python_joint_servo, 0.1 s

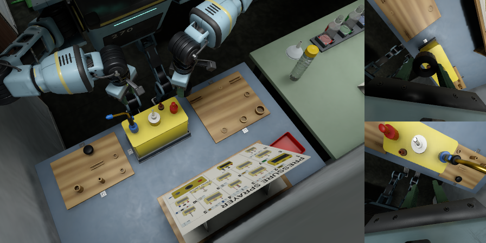R joints 142 42 -99 123 111 -86 45, 391 -155 301, -2 2 -100, 57 -82 -2, 38. L joints 145 17 -103 96 116 -83 118, 465 31 321, -1 0 -100, 69 -73 0, 57. Torso joints 396. Base. Camera 895 -215 1141, -35 20 -92, 49 87 0
right.servo_j([2.485, 0.740, -1.720, 2.155, 1.934, -1.507, 0.778])
right.gripper.move(0.038)
left.servo_j([2.528, 0.293, -1.794, 1.674, 2.025, -1.457, 2.058])
left.gripper.move(0.057)
torso.move(0.396)
base.move(0.000, 0.000, 0.000)

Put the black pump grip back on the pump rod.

right.servo_j([2.448, 0.908, -1.773, 2.247, 1.849, -1.504, 0.760])
left.servo_j([2.523, 0.114, -1.781, 1.510, 2.051, -1.455, 2.101])
left.gripper.move(0.047)
